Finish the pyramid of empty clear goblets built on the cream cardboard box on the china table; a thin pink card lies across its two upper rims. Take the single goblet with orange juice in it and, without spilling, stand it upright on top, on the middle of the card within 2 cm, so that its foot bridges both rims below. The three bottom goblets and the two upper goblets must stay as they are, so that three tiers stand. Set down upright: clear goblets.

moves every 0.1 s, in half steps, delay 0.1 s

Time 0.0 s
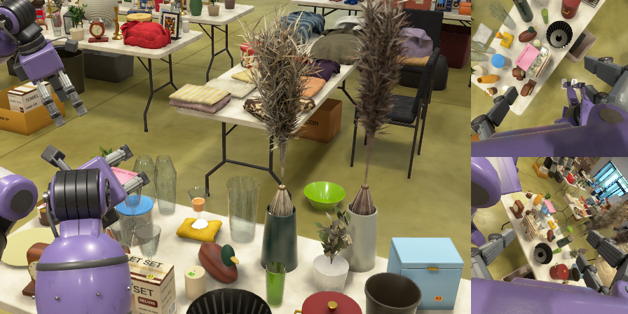C527 R435624468486547587584458536128e443669372 L395625562531594512539499408128e315617583

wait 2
L506500501500502500500
L513500500498506501500
L520498500498508501500
L527498502498510501500
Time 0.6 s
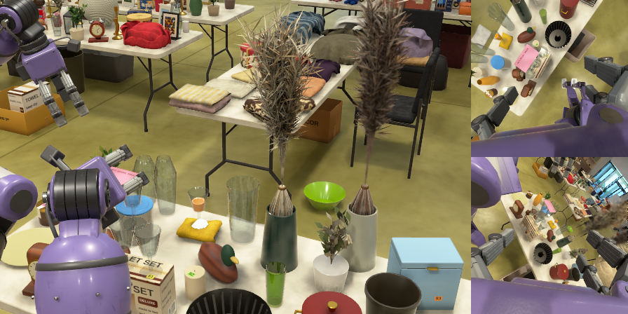C527 R435624467486547587584458536128e443669372 L397625562531595510536499407128e317617584

L535500503497514502500e535498519
L542502505494516502500e544500524
L549502508491518502500e547504524
L555506508490520500500e551506526
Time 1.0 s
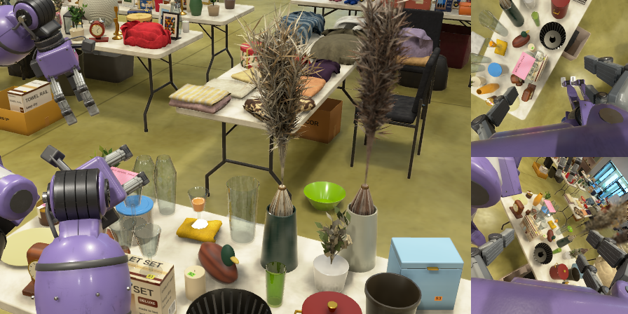C527 R435624467486547587584458536128e443669372 L407625563530595502524495403128e327616588

L557510511490522500500e553512529
L561512516487522500500e555518531
L566518522484522499500e555526535
L566522530482520496500e554534537
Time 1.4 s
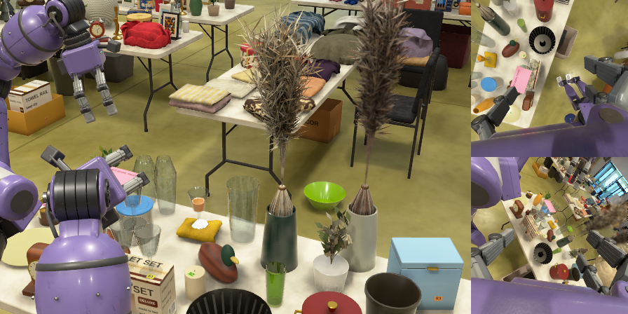C527 R435625467486547587584458536128e443669372 L419627566528595490509487401128e336618593

L564530536481518495500e549542537
L562538543479516493500e546552540
L559540553478514492500e539556538
L554548562477510493500e533562535
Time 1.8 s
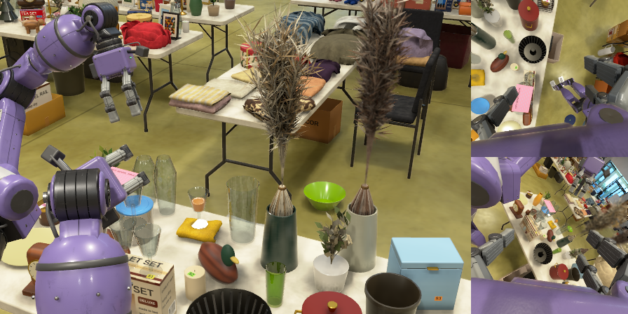C527 R435624467486547587584458536128e443669371 L433634574529591471494472404128e347627601

L545558571477506493500
L537562580477500490500
L525566587479496489500e501576530
L514572593481494489500e491572525
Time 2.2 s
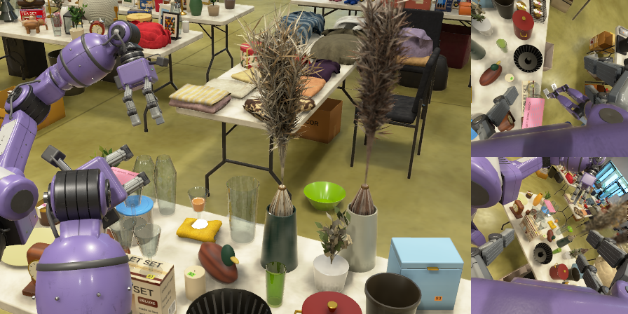C527 R435624467486547587584458536128e443669371 L443647591533582454488455412128e352641608

L502576597484492489500e482568519
L491578599484488489500e474566515
L479576600487484490500e466560511
L469574597491484492500e465552507
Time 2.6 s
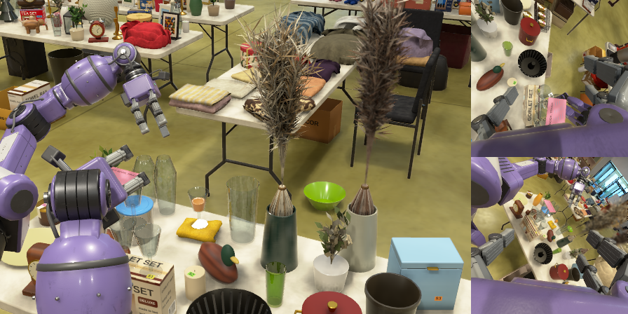C527 R435625467486547587584458536128e443669372 L442664613543572446491444418128e349657613

L460570592492484493500e461548502
L454566584495482494500e458538502
L451560577498482497500e458530498
L449554568499484498500e461524495
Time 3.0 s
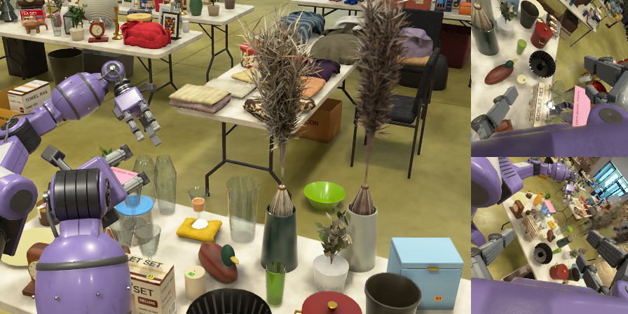C527 R435624468486547587584458536128e443669371 L433679633555566448498440420128e340667614

L451546558500486497500e468524497
L457534546500488497500e469516496
L464526535500490500500
L474520525500494500500
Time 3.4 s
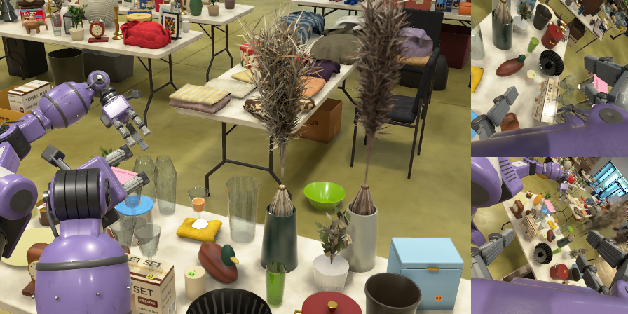C527 R435624468486547587584458536128e443669371 L422689646561564454504439421128e332672613

L484514515
L495504506501498502500
hold
hold
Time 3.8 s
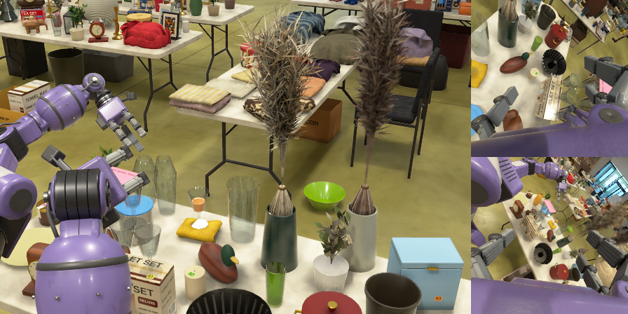C527 R435624468486547587584458536128e443669371 L419691649562565455507439421128e330674613

hold
hold
R501502502 L502504499
R506514501e507512499 L503514500e503512500
R508528501500500503500e512526499 L503528500498500501500e508528501
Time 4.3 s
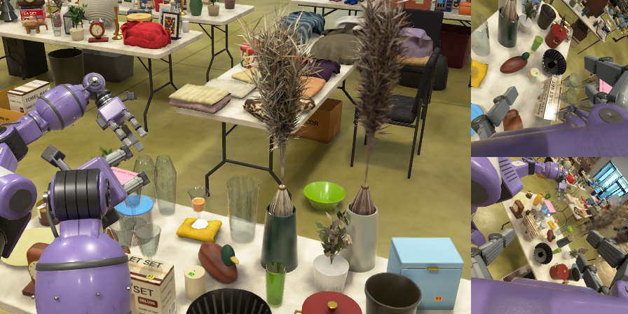C527 R435625468486547587583458536128e443670371 L419692648562565455507439421128e330674613

R506538501e516536498 L501540502500500503500e508544501
R503540500e516540498 L503542500e507552499
R500552500e515550496 L497552500e504560499
R496548501e512548496 L497548500e504558499
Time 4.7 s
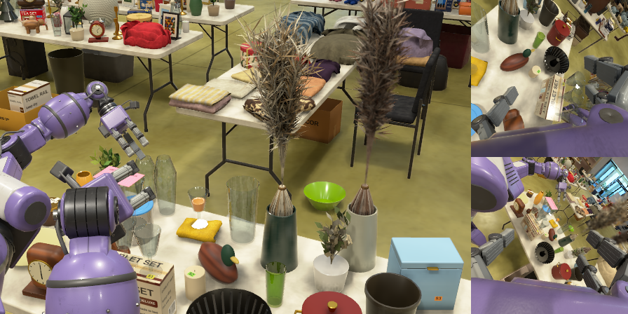C527 R437635468486547587584460536128e447680370 L420702649561566455508439421128e332686613

R497542500e512542499 L498544501e504552499
R499538498e510538500 L500538500e504546499
R499532498e510532500 L502530499e504540499
R497532500e510532500 L502532499e504542499
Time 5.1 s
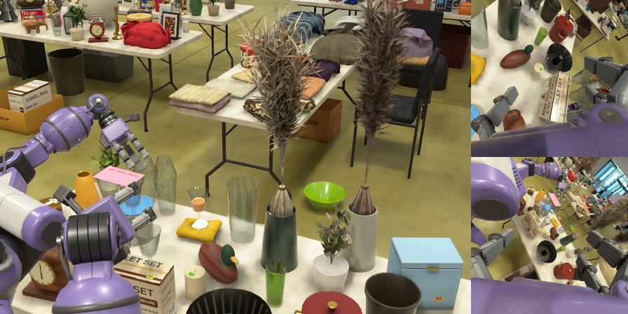C527 R436644468486547587584459536128e449688370 L420711649561566456508439421128e332697612

R497540500e510540500 L499540498e503548500
R497540500e507540499 L497540500e502548499
R498536501e507534499 L500534500e503540500
R504540502e507540499 L500536500499500498500e503540500
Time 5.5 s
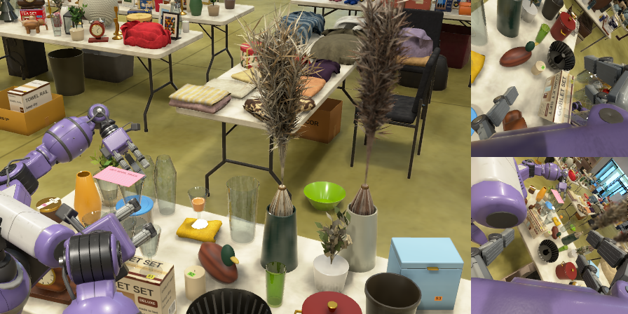C527 R436652468486547587584459536128e450695370 L419719648561566455508439421128e333705612

R511552501500500503500e508552501 L500542500e502546499
R516554501499500506500e508554501 L500542500e502546499
R517550502499500506500e510552503 L500540500502500499500e502544499
R514546502499500506500e510546503 L500536500e502542499
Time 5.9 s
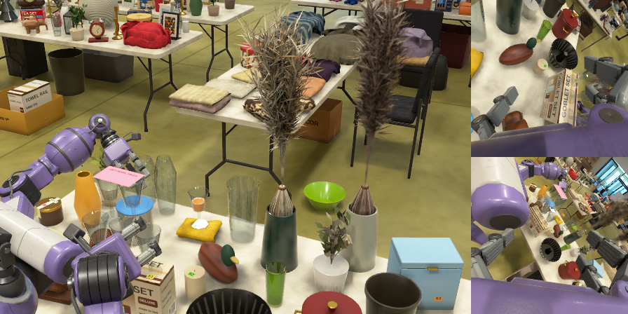C527 R438663468485547587585461536128e452706370 L419728648561565455507439421128e333714612

R508538501e508538504 L500528500e504538499
R506524501e506522505 L500518500e503526500
Re502510499 L500508500499500498500
hold
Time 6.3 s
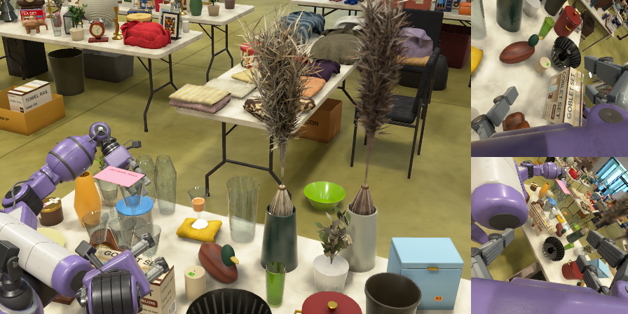C527 R440671468484547587586463536128e454714371 L419734648562565456507439421128e334722612

hold
hold
hold
L501504502503500500482
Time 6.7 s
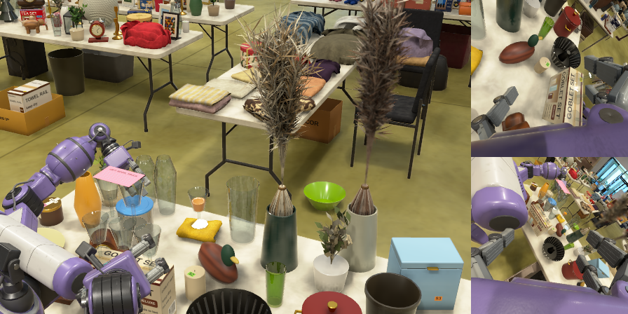C527 R440671468484546587586463536128e454714371 L419734648562564455507439421128e334723612

L506506505506498501500
L510508510509494498500
L517512515513490497500
L520514520518486496500
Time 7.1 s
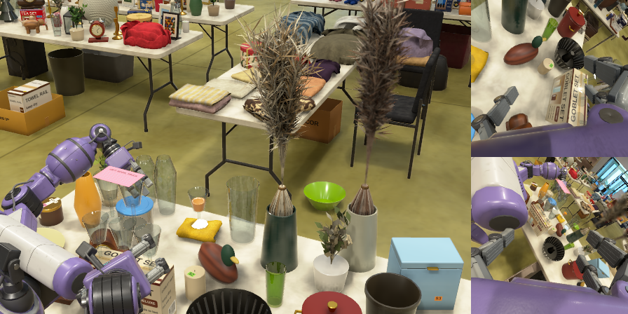C527 R440671468484547587586463536128e454714371 L422736651564567463509444417117e333724612

L525518526522484496500
L527522532525482496500
L530526535526482495500
L531528539528480493500
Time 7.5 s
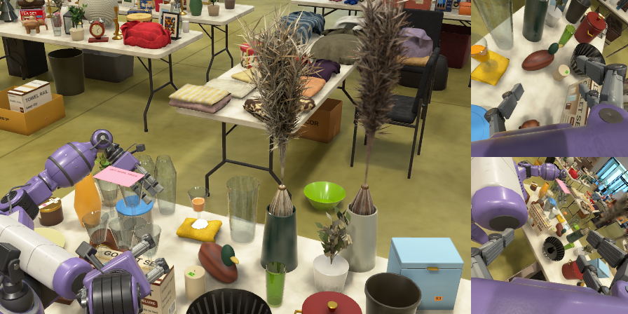C527 R440671468484547587586463536128e454714371 L428740657570570484519460410110e329726610

L529528541528480493500
L526528543528480493500
L526530546528480493500
L526532546528480493500
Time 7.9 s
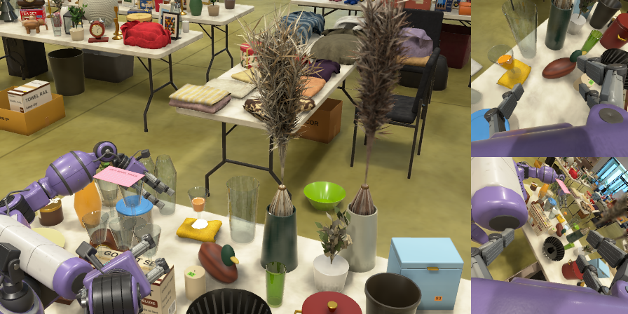C527 R440671468484547587586463536128e454714371 L434747667574567509532478408110e327730609

L525534549529480495500
L522534551529480495500
L522536551528480493500
L521536552526480495500
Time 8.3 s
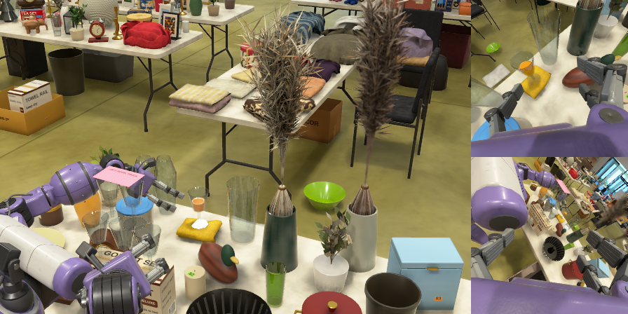C527 R440671468484547587586463536128e454714371 L439753677573561531543494410110e326731609

L519536554526480495500
L517534551525482496500
L513530546522484496500
L511524540519488495500
